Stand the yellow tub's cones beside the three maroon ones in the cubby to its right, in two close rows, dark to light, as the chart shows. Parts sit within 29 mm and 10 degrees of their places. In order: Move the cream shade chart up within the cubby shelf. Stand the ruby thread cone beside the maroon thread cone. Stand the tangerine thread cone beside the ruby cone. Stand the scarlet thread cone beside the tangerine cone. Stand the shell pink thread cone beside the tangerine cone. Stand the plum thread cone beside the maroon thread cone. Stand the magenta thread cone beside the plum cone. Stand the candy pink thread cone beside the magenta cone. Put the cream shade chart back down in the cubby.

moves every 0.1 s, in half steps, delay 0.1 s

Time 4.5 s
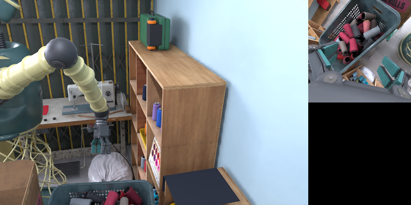C525 R431700528501585447445545570112e412558488

R506484499518536490500e465518427
R507486497517534492500e464520429
R507484497515532491500e464522433
R508484498514530492500e467522440
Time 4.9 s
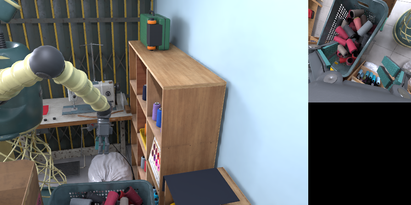C525 R433697527495591459470538587112e404562471

R506484499513530494500e466522444
R506484499513530494500e467522447
R505486496513528494500e467522451
R507486497510524495500e471522456
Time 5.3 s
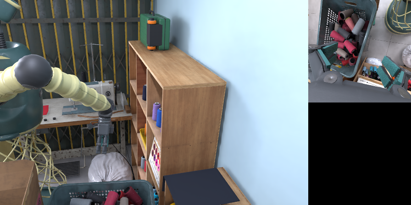C525 R434693527492595470493529595112e397567459

R507488497509522496500e474522463
R504488498509520496500e475518468
R504488498508518498500e477516469
R502490497508514498500e480516476
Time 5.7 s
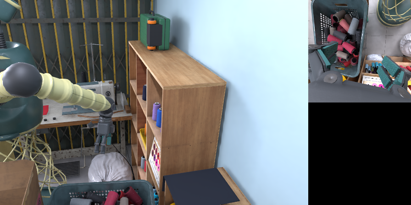C525 R435691526491597479509522597112e391571450

R503492499506512499500e485514482
R502494501504510498500
R502494501503508499500
R498496499503506499500
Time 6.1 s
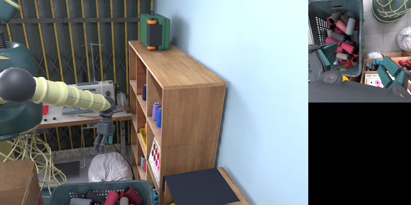C525 R436689525490598484518518597112e387574446

hold
R500498500
hold
R501500503
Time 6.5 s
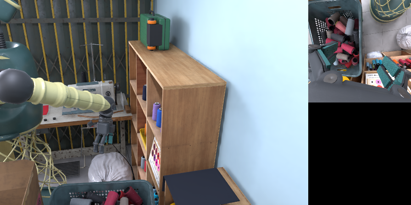C525 R436689525490598485520517596112e386574444

hold
hold
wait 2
R501500503
R502502504
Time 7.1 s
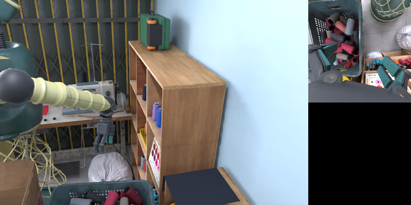C525 R436689525490598485520517596112e386574445

R506504506501502498500e504510498
R507504507500502496500e504514498
R507508507500502496500e506512499
R510508511500502496500e509514501
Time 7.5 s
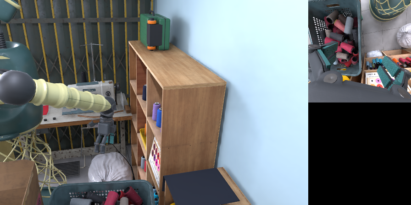C525 R437690526492599485522516596112e387576445

R513510513501502494500e509516501
R513512513501504491500e509518501
R515512514501504491500e511522502
R516514517502504492500e510524499
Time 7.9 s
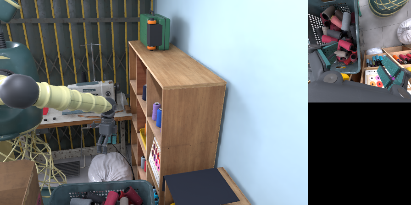C525 R440692529496599485525515596112e389579445

R519516519504506490500e510524499
R521516520502506489500e513526501
R523516524503506488500e515530502
R523518524506506487500e510530499
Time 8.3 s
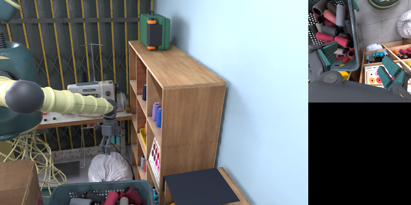C525 R445696533503599487529512595112e392584446

R523520524506508487500e512536500
R524520526506508487500e513538501
R524518529507508488500e512536500
R523520528508510486500e508536498
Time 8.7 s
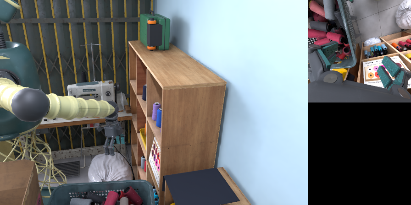C525 R450700539511599490536505593112e395591446

R524520526509510485500e507542497
R526518530509510485500e508544498
R526518530511512486500e509544501
R527518528511512486500e505546496
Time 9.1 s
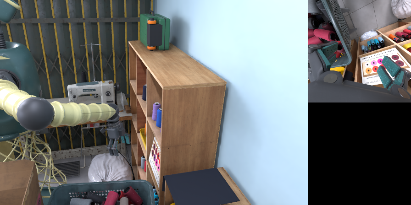C525 R456704545520598496543495590112e398600447

R526518526511512486500e503544495
R525518527514514485500e502546497
R525516527514514485500e500546496
R525516525514514485500e499550497
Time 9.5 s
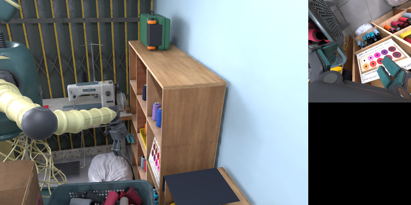C525 R462709551530595502551483584112e399609447

R526514526514514485500e499550497
R525514525516514486500
R523512519516514486500
R525510517516514486500e490554494
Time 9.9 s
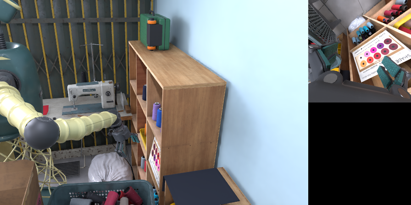C525 R468712556540591508558469575112e400619447

R523512516515516488500e488566493
R523514512517516487500e487558494
R521512511517514487500e485550493
R519508507516516489500e485544493
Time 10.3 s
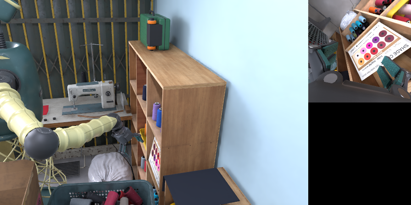C525 R473714559549586513562455564112e398630446

R518506504515516488500e485540493
R520508503515514488500e485536493
R518508502513514490500e484538492
R517506499515514491500e483538494
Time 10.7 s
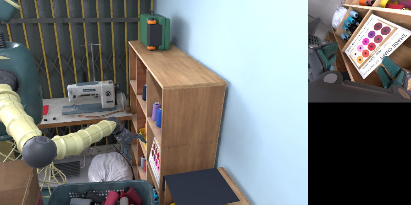C525 R477716559557581516565444551112e395638445

R516504501513512490500e484534495
R515504498512512491500e484532495
R514504497512512491500e483532494
R513504494512512491500e483528494
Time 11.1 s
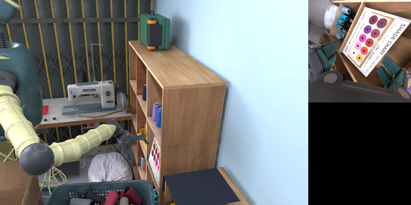C525 R481717559563575518566435538112e392646444

R511504493511510493500e484526495
R510504492510510492500e484524495
R508504491509510494500e484522495
R509502494509508494500e486518496
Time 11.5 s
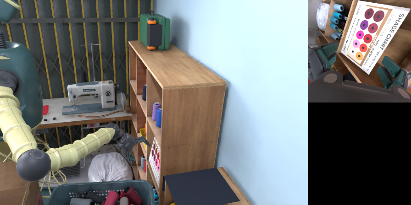C525 R483718557569570519565429527112e389652443

R507502493508508495500e488518497
R505502491506508494500e489514495
R505502491505506496500e489512495
R504502493505504496500e490510496
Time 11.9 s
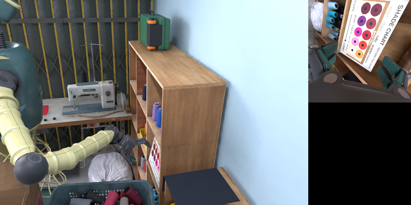C525 R485719555572567518564425520112e386655442

R503500495505504496500e492510498
R504500498
R503500499503502499500
R501500498
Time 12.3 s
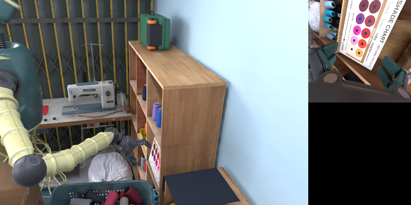C525 R486719554574565518563424516112e384657441

hold
hold
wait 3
R498498503
hold
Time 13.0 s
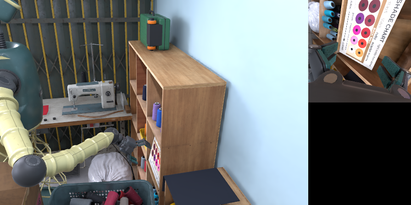C525 R486719554574565519563424515112e384657441

hold
R500500500
hold
R503500502500500500478
R517500506
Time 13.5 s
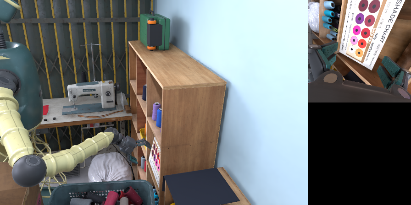C525 R486719554574564519563424515112e384657441

R535502512499500502500e520512521
R556504516497500505500
R572506521498500508500
R578506522499500506500
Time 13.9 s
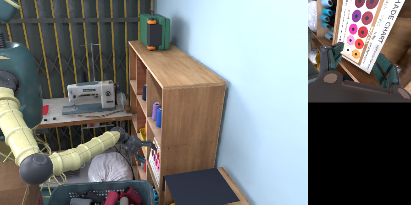C525 R496720556572567518565425516090e389659446

R570512520499500506500e541510544
R553518514
R535526512
R523528509499498502500
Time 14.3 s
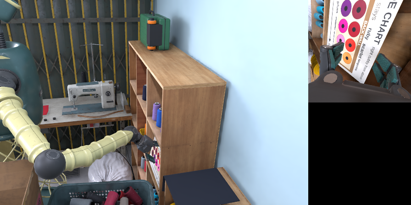C525 R509724560570570517568428517090e398660455

R511522505498500503500
R489506498497500512500
R466492493494500522500
R457486490492500528500e505474491
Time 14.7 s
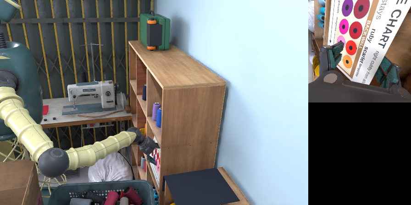C525 R510727561565574516572433518090e400660458

R457486490492500528500
R461486490492500528500
R462484489492500528500
R463484491492500528500
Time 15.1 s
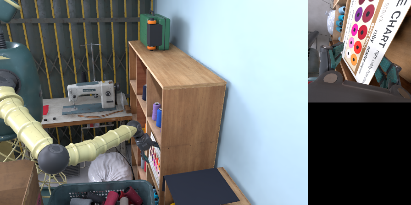C525 R501724558549587512584450521090e402655456

R465484492492500528500
R469486493493500526500
R474488493494500525500e509492508
R479492496496500518500
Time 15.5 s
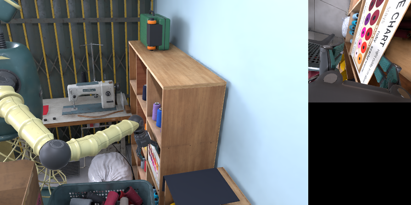C525 R494721556531595507592468523090e404650457

R488494497498500511500
R496496500
R499498502499500502500
hold
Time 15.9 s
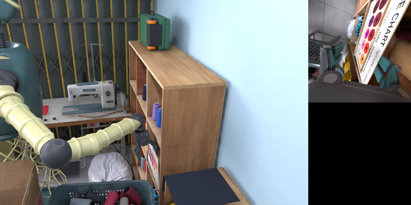C525 R491720556524597506594475524090e405649457

hold
R499500502500500500460
R499498502500500500460
R500500500500500500460
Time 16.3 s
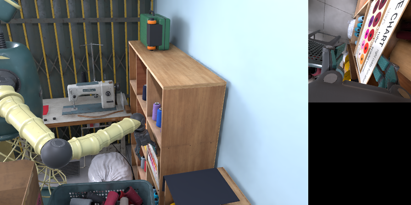C525 R491720556524597506594475524075e405649458

R500500500500500500460
R500500500500500500460
R499498502500500500468
R498498499
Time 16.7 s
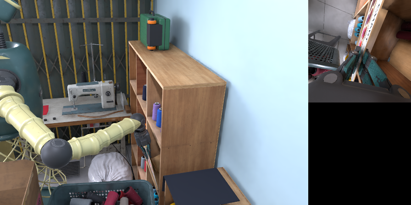C525 R492720556524597506594475524003e405649458

hold
hold
hold
R499484502497500501500
R499466502
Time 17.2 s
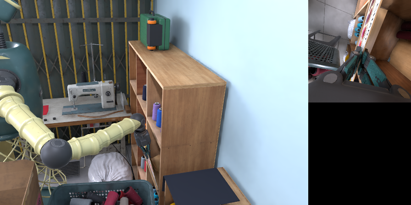C525 R491720556524597506594476524003e405649457

R496440502
R490422501e493476484
R487408502e493474484
R488408500e495470485
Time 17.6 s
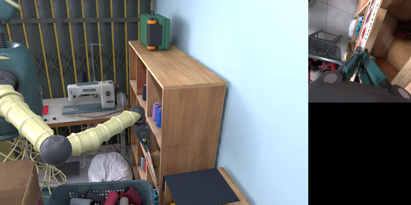C525 R490706556523597504594477524003e405645457

R490408501e499466490
R488408500e497466489
R476408497e492466483
R461412490e482470475
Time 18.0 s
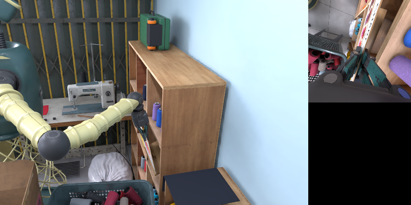C525 R487687555523597504594477524003e405638454

R443422486
R424436486
R411448485
R402458487e454484456
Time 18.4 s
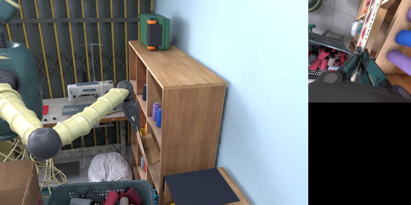C525 R474672552524597505594476524003e400631448

R401460505e468490471
R407462530
R425464562
R444468588503500499500
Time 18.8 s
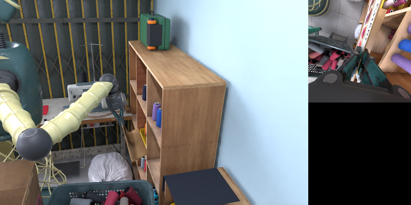C525 R454664555524597504594476524003e394627442

R462470601e567500567
R468474605e572504577
R472474607504500498500e570496581
R473472605e567494586
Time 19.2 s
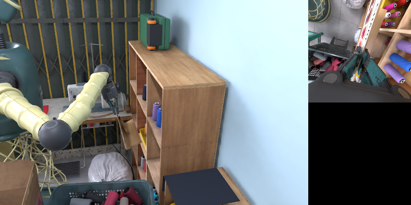C525 R445658576524597504594476524003e407627455

R469474603e563494588
R470476606e561484596
R473474605502498497500e555452595
R471476604e550448591
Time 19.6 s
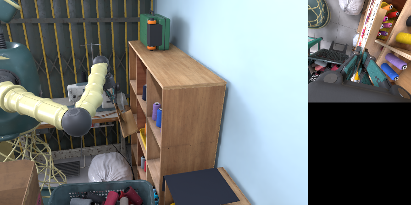C525 R439653599525597505594475523003e422624476

R469472603504498498500e542460592
R469472603e536442595
R470476602504500498500e530442600
R473474601e526460603
